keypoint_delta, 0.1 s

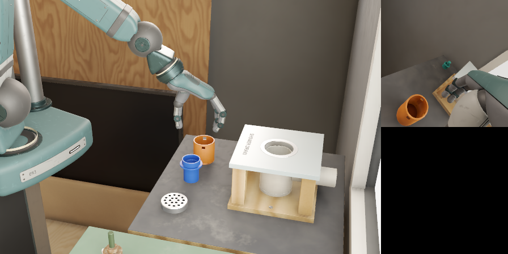R 15 530 1033, 0 100 0, 100 0 -6, 70, tips 15 4 124, 21 89 125, 4 89 125. Camera 645, 0 46 89, 100 0 0

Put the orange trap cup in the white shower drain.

R506510510503501498495501503t500501500i500499500m500500500
